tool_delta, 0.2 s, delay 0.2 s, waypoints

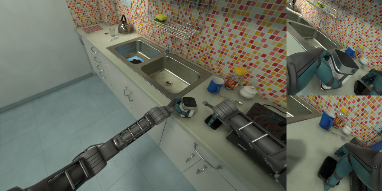R 423 611 360, 0 100 -1, 81 1 59, 96, tips 15 -11 123, 21 105 125, 4 104 126, -13 105 122. L 257 586 422, 91 42 -4, -4 0 -100, 69, tips 15 -5 124, 21 -89 125, 4 -89 125, -12 -89 121. Camera 639, 0 75 67, 100 0 0

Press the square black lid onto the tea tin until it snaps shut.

R500500515500500499500t500500500i500500500m500500500r500499500 L500500500501500499486t500482499i500509500m500504499r500502500
